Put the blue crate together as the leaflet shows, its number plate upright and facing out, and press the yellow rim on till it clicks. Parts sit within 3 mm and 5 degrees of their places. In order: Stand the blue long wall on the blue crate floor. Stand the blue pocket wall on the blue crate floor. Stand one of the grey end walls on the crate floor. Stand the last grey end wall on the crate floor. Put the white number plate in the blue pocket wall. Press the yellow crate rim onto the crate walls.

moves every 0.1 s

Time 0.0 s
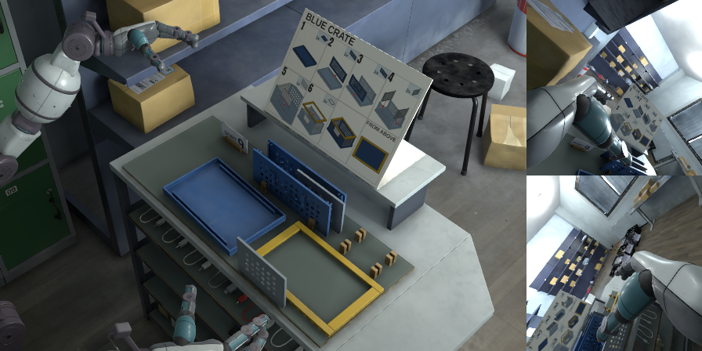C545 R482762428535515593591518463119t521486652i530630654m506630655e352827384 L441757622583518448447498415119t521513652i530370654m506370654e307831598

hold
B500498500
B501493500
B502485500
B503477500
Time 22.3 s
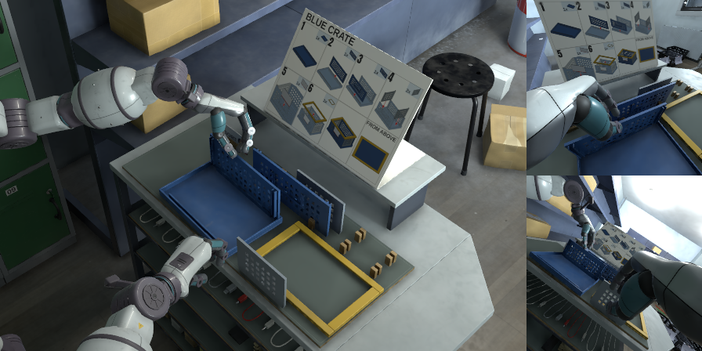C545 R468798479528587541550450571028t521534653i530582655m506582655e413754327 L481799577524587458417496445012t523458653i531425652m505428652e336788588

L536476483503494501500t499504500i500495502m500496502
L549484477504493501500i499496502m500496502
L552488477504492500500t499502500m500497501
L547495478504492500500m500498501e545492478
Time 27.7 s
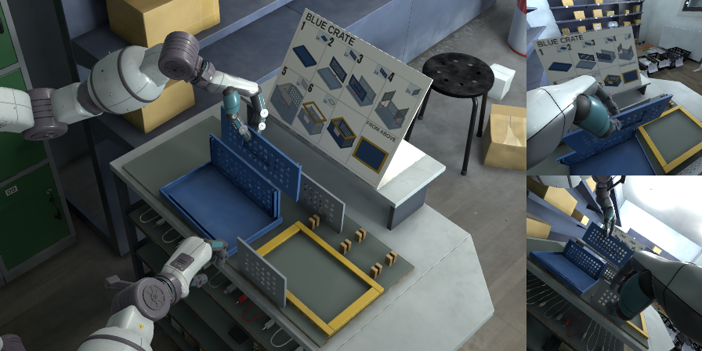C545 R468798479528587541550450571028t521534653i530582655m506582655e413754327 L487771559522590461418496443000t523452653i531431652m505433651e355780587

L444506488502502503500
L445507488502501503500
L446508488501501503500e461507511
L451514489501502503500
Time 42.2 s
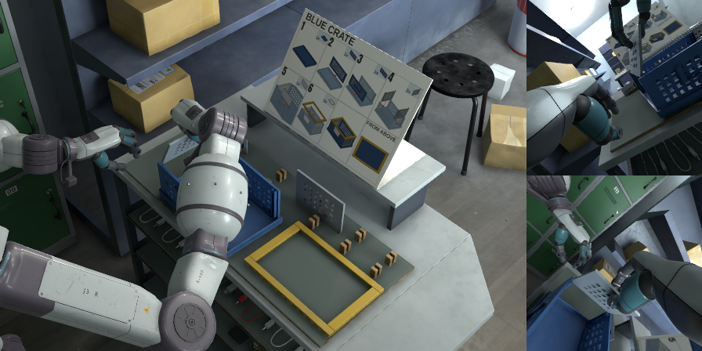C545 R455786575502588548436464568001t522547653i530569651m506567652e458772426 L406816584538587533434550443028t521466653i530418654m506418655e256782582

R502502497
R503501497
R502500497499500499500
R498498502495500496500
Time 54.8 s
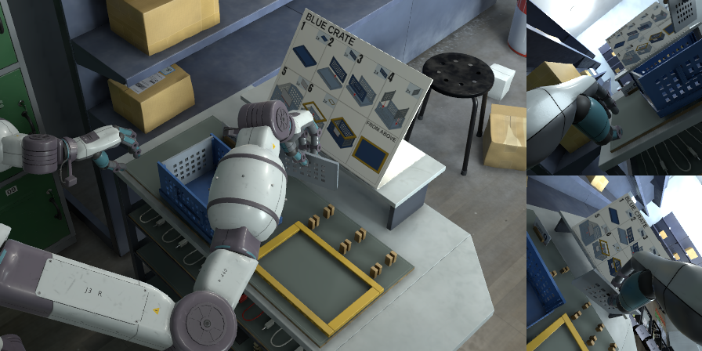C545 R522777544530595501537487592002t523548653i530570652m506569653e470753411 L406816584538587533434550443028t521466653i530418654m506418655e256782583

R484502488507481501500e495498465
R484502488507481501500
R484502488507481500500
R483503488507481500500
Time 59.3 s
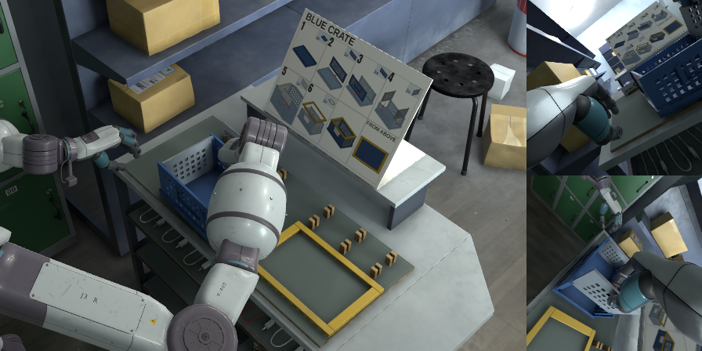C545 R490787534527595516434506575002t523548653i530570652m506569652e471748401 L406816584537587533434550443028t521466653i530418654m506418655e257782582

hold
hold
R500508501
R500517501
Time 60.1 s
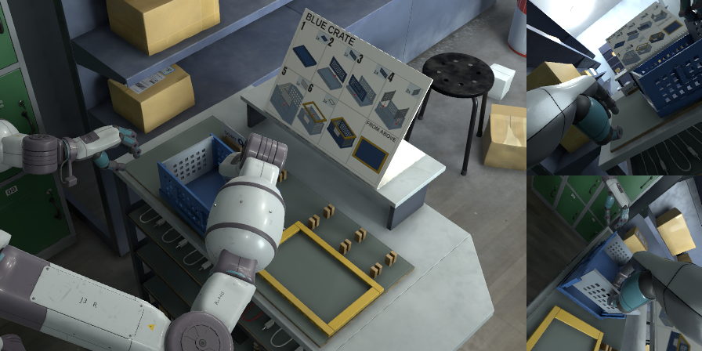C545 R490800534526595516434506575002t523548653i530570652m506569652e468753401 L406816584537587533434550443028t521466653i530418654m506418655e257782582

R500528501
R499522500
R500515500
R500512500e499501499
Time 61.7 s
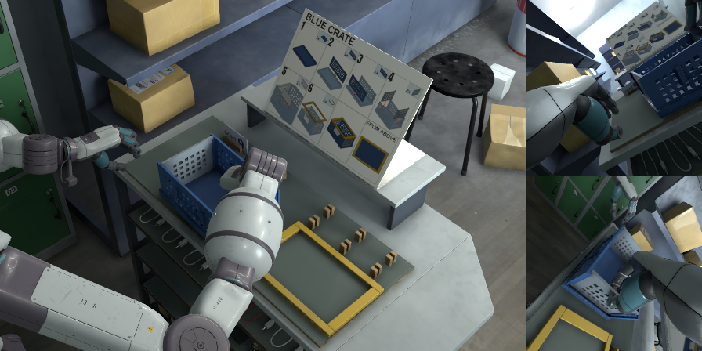C545 R490808534526595515434506575006t523545654i531572653m506571653e467756402 L406816584538587533434550443028t521466653i530418654m506418655e257782582

R499468507500504502500t499489500i500511501m500509501
R498470520501510503500t499490500
R496482531501515505500i499507501
R495492538501518507500i499502501m500502501
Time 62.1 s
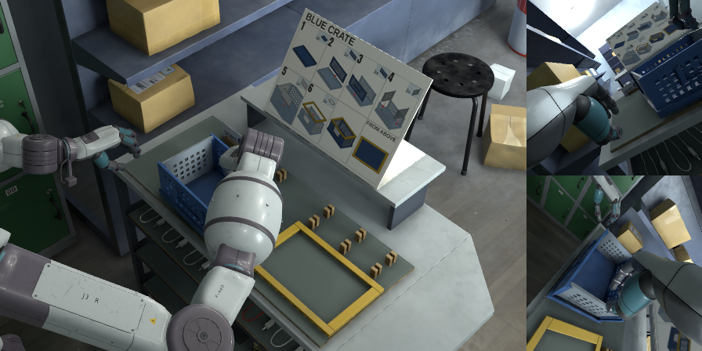C545 R489798541523596513443503582026t522535653i530582654m506580654e469754407 L406816584537587533434550443028t521466653i530418654m506418655e257782582

R496493539502520507500m500501501
R495494539502520507500i500499501
R495494538502519506500i500498500
R495495538502519506500e499503529
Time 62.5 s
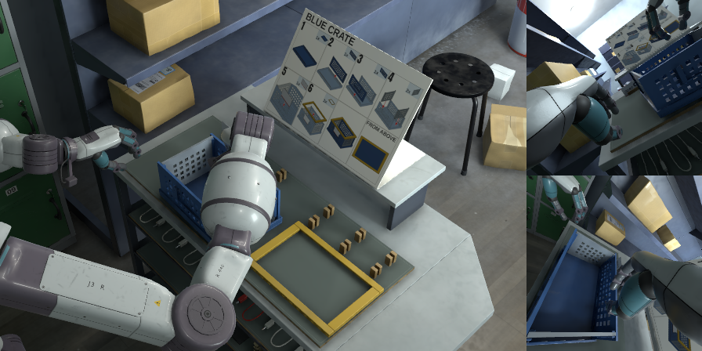C545 R487796554517598509464498593027t522535653i530583655m506581655e469756419 L406816584537587533434550443028t521466653i530418654m506418655e257782582

R495496538502520506500
R496496539502520506500
R495496539503519506500
R495496538503519506500
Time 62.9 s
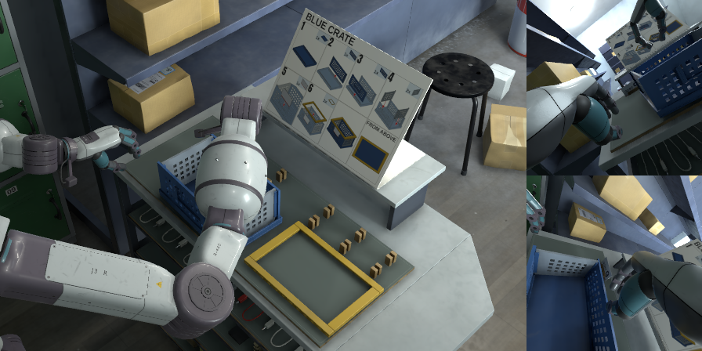C545 R484794572509599507494494600026t522535653i530581654m506581655e467758432 L406816584537587533434550443028t521466653i530418654m506418655e257782582

R495497538502519506500
R496498538502520506500
R496498538502520506500
R496499538502520506500
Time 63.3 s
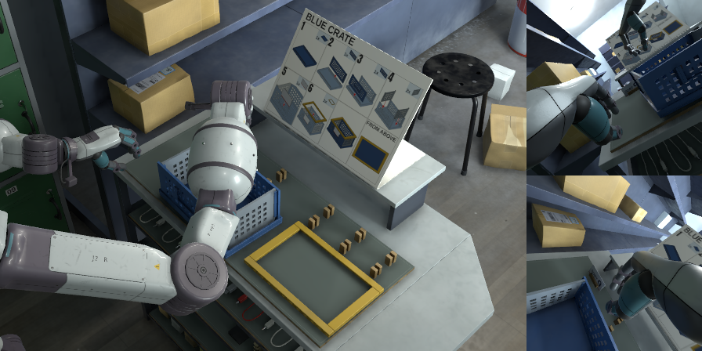C545 R481793587500600507522493597026t522535653i530581654m506581655e463760446 L406816584537587533434550443028t521466653i530418654m506418655e257782582

R495498538502519506500
R495499538502519506500e488501537
R496500537502519506500
R496501538502520506500
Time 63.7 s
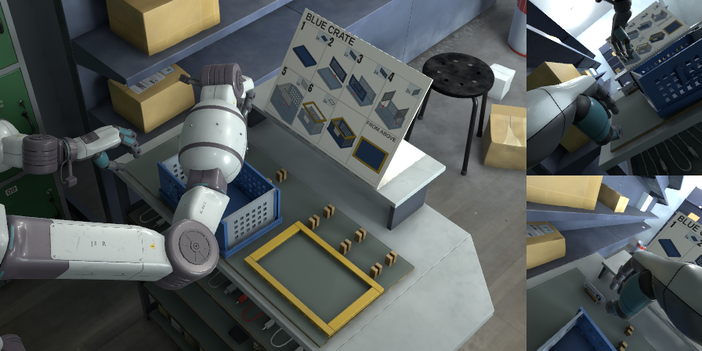C545 R479792602493599510547495588026t522535653i530581654m506581655e458761462 L406816584537587533434550443028t521466653i530418654m506418655e257782582

R495503537502520506500
R495509536502519505500
R496517533501517505500
R497527525501513503500
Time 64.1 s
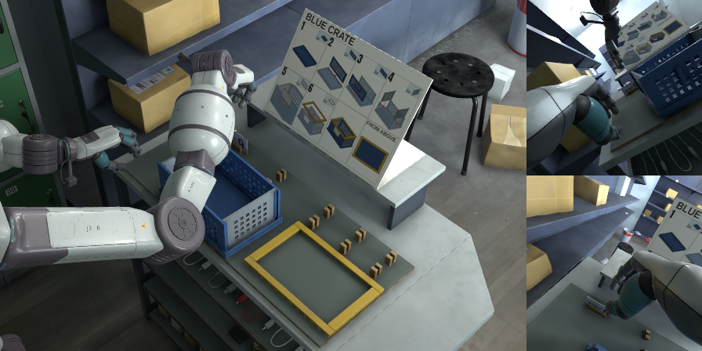C545 R476796617486598514569499573026t522535653i530581654m506581655e449761477 L406816584537587533434550443028t521466653i530418654m506418655e257782582

R499532515501508501500
R500530506501504500500e491508504
R500521501
R500510500
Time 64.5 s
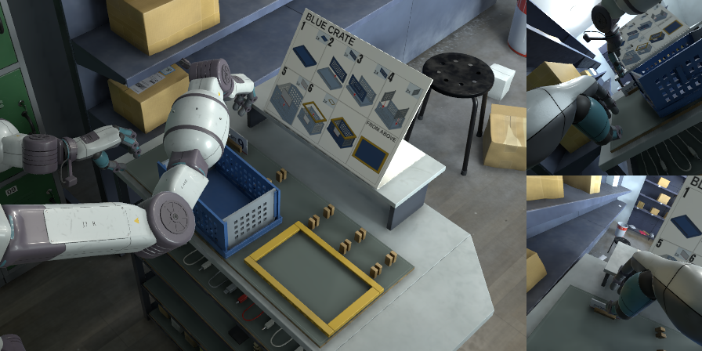C545 R476806621486598516574500567026t522535653i530581654m506581655e445764481 L407816584538587533434550443028t521466653i530418654m506418655e257782582

hold
hold
R500500500
hold
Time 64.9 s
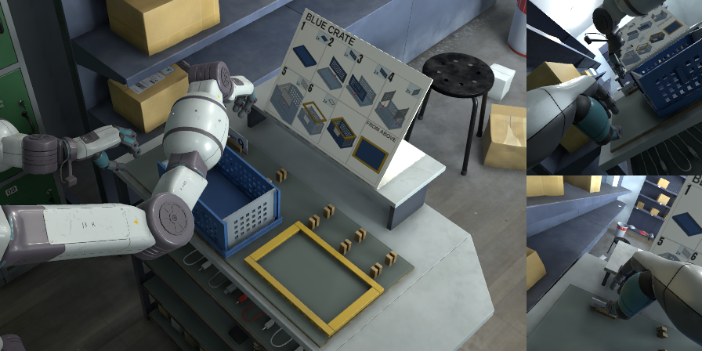C545 R476807621486598516574499567026t522535653i530581654m506581655e444764481 L406816584538587533434550443028t521466653i530418654m506418655e256782582

hold
R501509499
R501519499
R501530499
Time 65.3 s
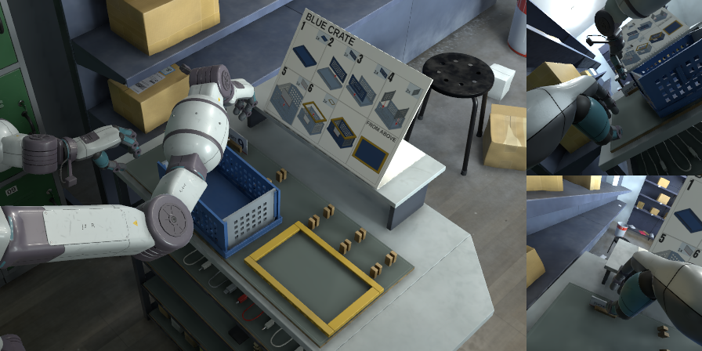C545 R476811620486598516574500567026t522535653i530581654m506581655e444765480 L406816584538587533434550443028t521466653i530418654m506418655e257782582

R501531499
R501528499
R501520499
R501509500
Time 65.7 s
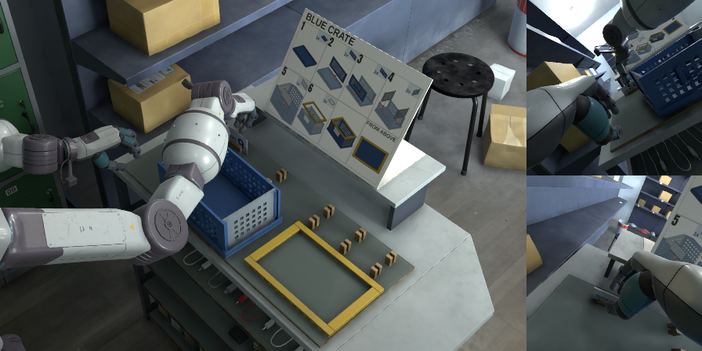C545 R476822620486598516574500567026t522535653i530581654m506581655e441769481 L406816584537587533434550443028t521466653i530418654m506418655e257782582

R500504500
hold
hold
hold
Rt499506500i501497500m500497500
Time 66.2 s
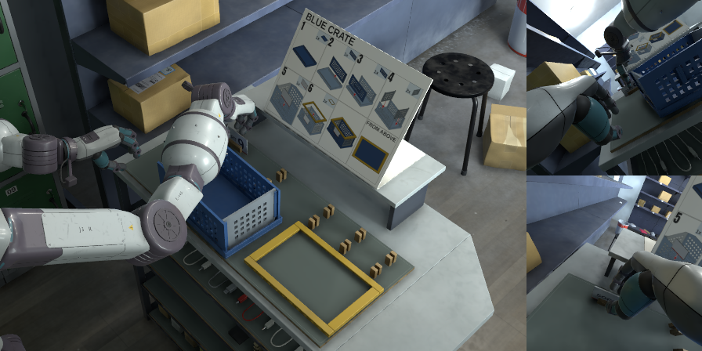C545 R476823620486598516574499567026t522535653i530581654m506581655e440769481 L406816584538587533434550443028t521466653i530418654m506418655e257782582

Ri501495499
Rt500506500i501495499m500496500
Rt501507499i500495499m500496499
Rt501507499i500495499m500496499
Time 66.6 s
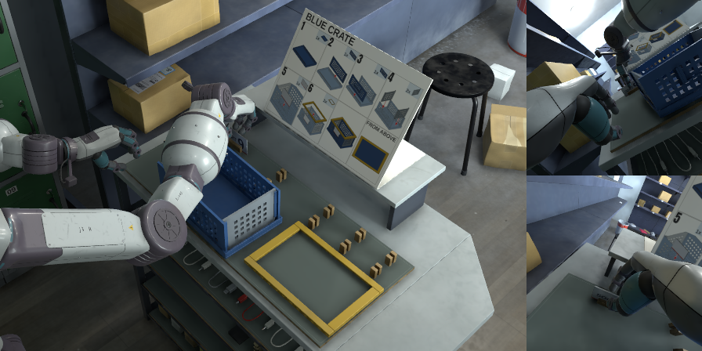C545 R476823620486598516574499567012t522543653i531575653m506576654e440769481 L406816584538587533434550443028t521466653i530418654m506418655e257782582

Rt501507499i500495499m500496499
Rt501507499i500495498m500496499
Rt501507498i500495498m500496499
Rt501507498i499495498m500496498
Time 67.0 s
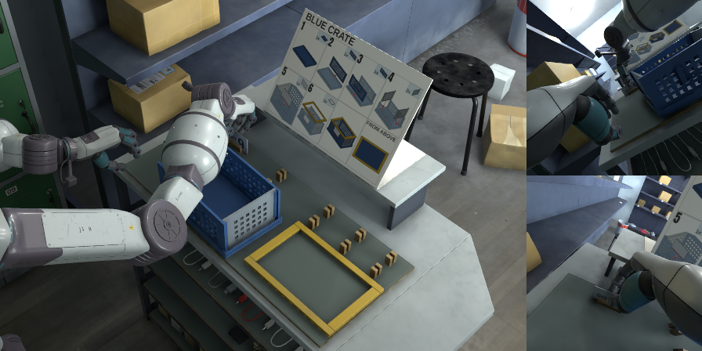C545 R476823620486598516574499567000t523550652i531570652m506571653e440769481 L406816584538587533434550443028t521466653i530418654m506418655e257782582

Rt501508498m500496499
Rt501508497m501496499
Rt501509497
Rt501510496i500496499m501496498
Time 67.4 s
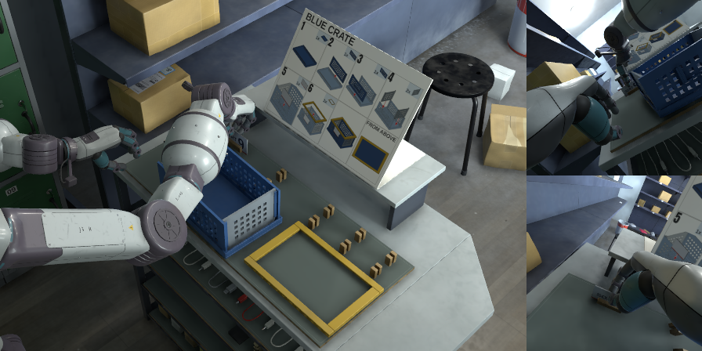C545 R476823620486598516574499567000t523551652i530570652m506570653e440769481 L406816584538587533434550443028t521466653i530418654m506418655e257782582

R500495500t500509497m500495498
R500486500
R500474500e509490499
R500464499499500500500e512486499
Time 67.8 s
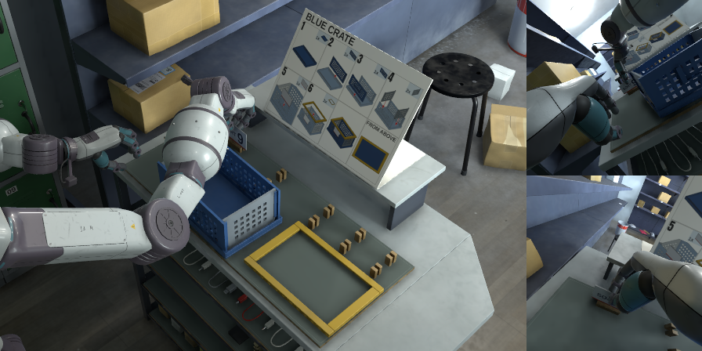C545 R476816620487598516574499567000t523551652i530570652m506569653e442768480 L406816584538587533434550443028t521466653i530418654m506418655e256782582

R500456499e513484500
R499454500
R500453500
R500453500
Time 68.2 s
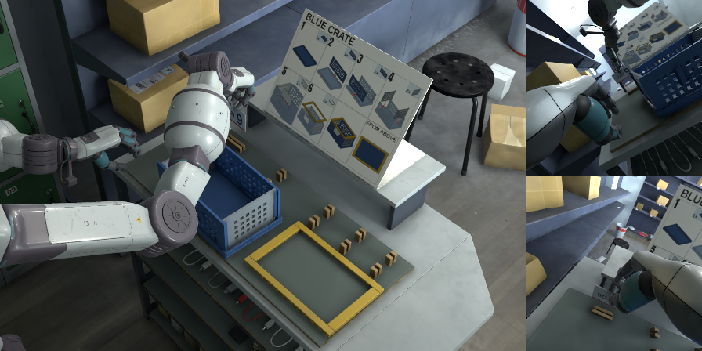C545 R476800620487598516574499567000t523551652i530570652m506569653e446762480 L406816584538587533434550443028t521466653i530418654m506418655e256782582

R496458491
R490468476499500500500
R485483460499500499500e514510465
R482493450499501499500e513516457
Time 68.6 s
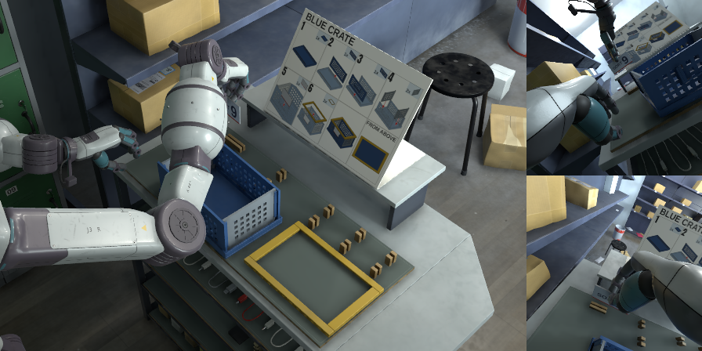C545 R473786612488598515574499567000t523551652i530570652m506569653e451761474 L406816584538587533434550443028t521466653i530418654m506418655e256782582

R480498447498501499500e510518454
R478500447498500499500e507518455
R478500447498500498500e506515455
R478501447e505514455
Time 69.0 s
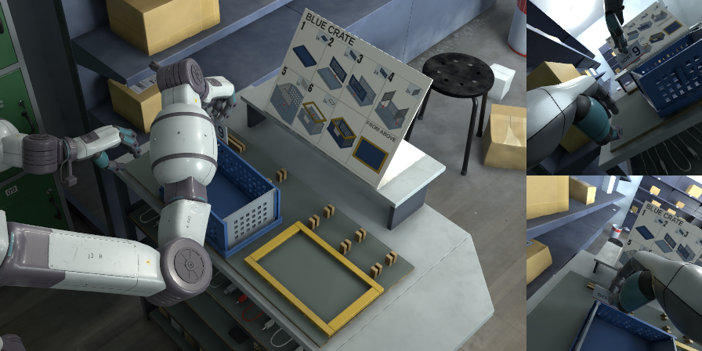C545 R465785588492599515575497566000t523551652i530570652m506569653e455768455 L406816584538587533434550443028t521466653i530418654m506418655e256782583

R479501446498501499500e503512456
R479502446498501499500e502511457
R479500447498501498500e501508457
R479501447
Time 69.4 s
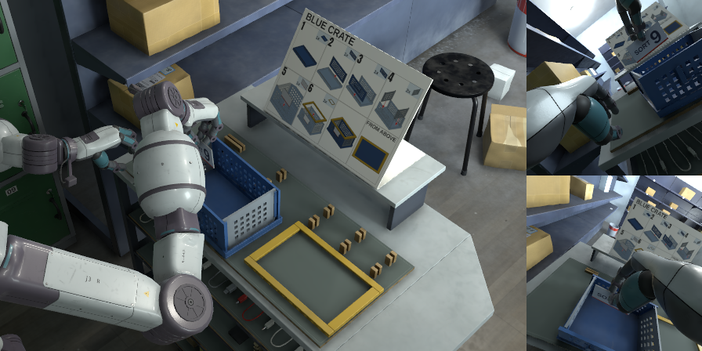C545 R457785566495599514576495565000t523551652i530570652m506569653e456773437 L406816584538587533434550443028t521466653i530418654m506418655e256782583

R479501447498500499500
R479502447497500499500
R481508454498501499500
R485517464498501499500e494505465
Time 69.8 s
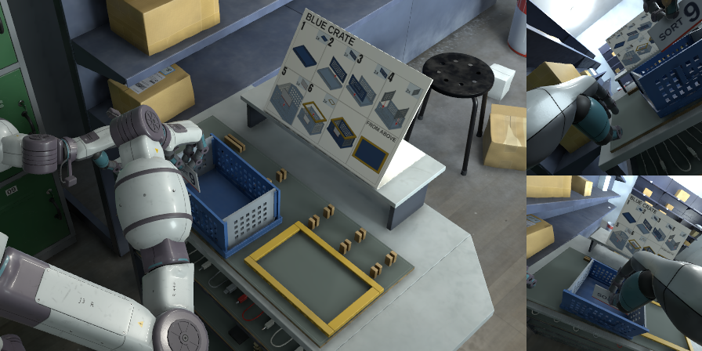C545 R449786547497599513576494564000t523551652i530570652m506569653e455776420 L406816584538587533434550443028t521466653i530418654m506418655e256782583

R490524477e494506473
R496521489
R499515497
hold
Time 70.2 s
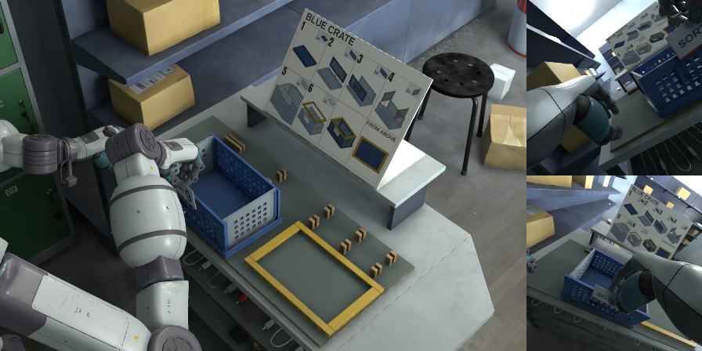C545 R448794542497599511576495565000t523551652i530570652m506569653e453778412 L406816584538587533434550443028t521466653i530418654m506418655e256782582

hold
hold
R502501501501498500500
R504503503502497500500
R505504504502496500500
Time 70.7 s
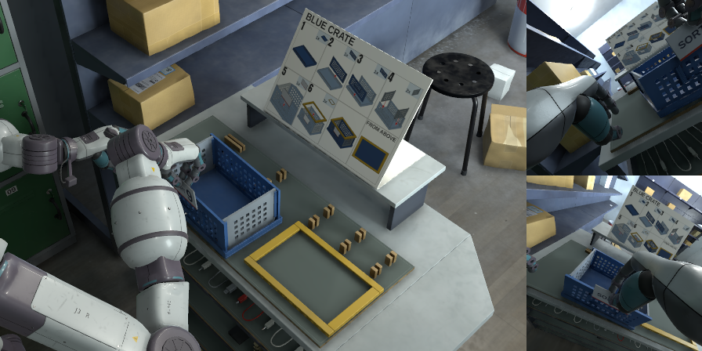C545 R448794543497599512575494566000t523551652i530570652m506569653e453778411 L406816584538587533434550443028t521466653i530418654m506418655e257782582

R505504505502496500500
R505503505502496500500
R504504504503497500500
R503504502502498500500
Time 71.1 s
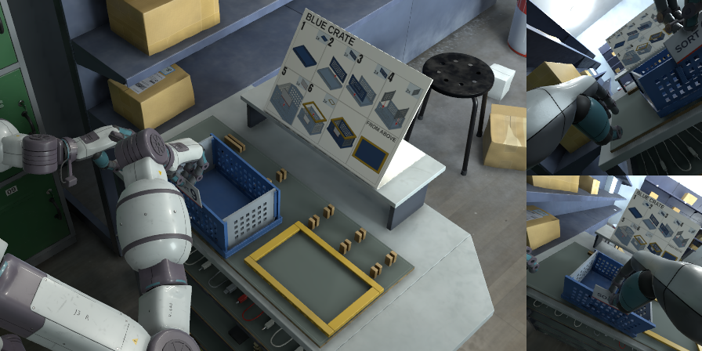C545 R450796545496599514572493569000t523551652i530570652m506569653e453778409 L406816584538587533434550443028t521466653i530418654m506418655e257782582

R501506501
R500506501
R499506501
R499503502500499500500
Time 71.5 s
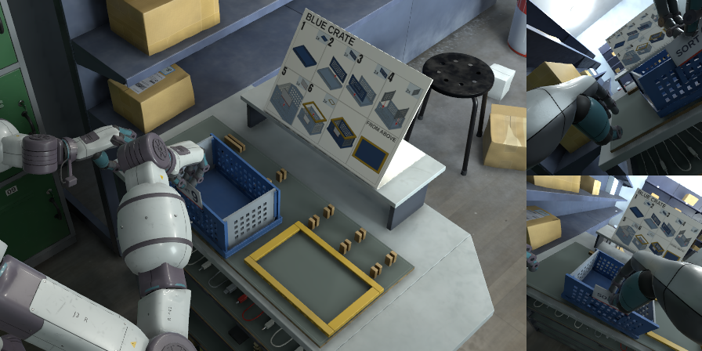C545 R450798545496599515571492570000t523551652i530570652m506569653e452779408 L406816584538587533434550443028t521466653i530418654m506418655e257782582

R499502503501498500500
R500502502502499501500
R501502499503499503500
R502502497503500504500
